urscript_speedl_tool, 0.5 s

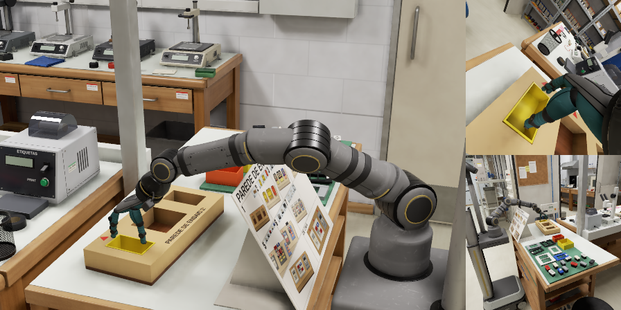R -244 715 1261, 0 100 -3, -91 1 41, 68, tips 13 2 106, 17 81 107, 3 85 106. Base. Camera 793, 0 38 93, 100 0 0

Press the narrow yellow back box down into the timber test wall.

speedl(in_tool([-0.001, -0.005, 0.028, -0.02, -0.05, -0.02]), a=5)
rq_move(0)
set_thumb([0.000, -0.005, -0.002])
set_index([0.000, 0.004, 0.000])
set_middle([0.000, 0.002, 0.001])
set_base([0.000, 0.000, 0.000])
